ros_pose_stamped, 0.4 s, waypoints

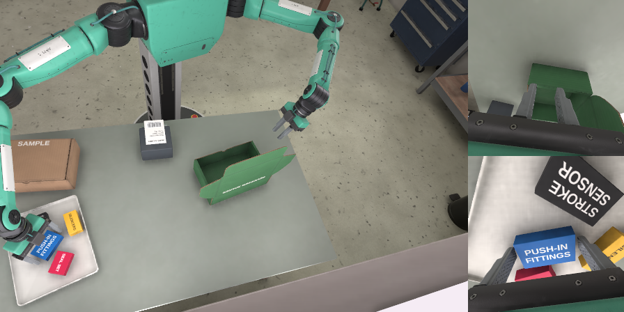R 548 -726 21, 19 16 -97, -61 79 1, 98. L 599 159 153, -5 -46 -89, 99 -12 1, 30. Base. Camera 976 -491 1058, -35 40 -85, 54 82 17
right_pose: {position: {x: 0.5484, y: -0.7264, z: 0.0206}, orientation: {x: -0.320, y: 0.939, z: 0.046, w: 0.115}}
right_gripper: {position: 0.0979}
left_pose: {position: {x: 0.5993, y: 0.1588, z: 0.1526}, orientation: {x: 0.729, y: 0.642, z: -0.176, w: 0.162}}
left_gripper: {position: 0.0301}
base: {forward: 0.0000, left: 0.0000, turn_left: 0.000}

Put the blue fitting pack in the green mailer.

right_pose: {position: {x: 0.5487, y: -0.7264, z: 0.0212}, orientation: {x: -0.318, y: 0.940, z: 0.046, w: 0.115}}
right_gripper: {position: 0.0921}
left_pose: {position: {x: 0.5994, y: 0.1588, z: 0.1525}, orientation: {x: 0.729, y: 0.642, z: -0.176, w: 0.162}}
base: {forward: 0.0001, left: -0.0001, turn_left: 0.000}
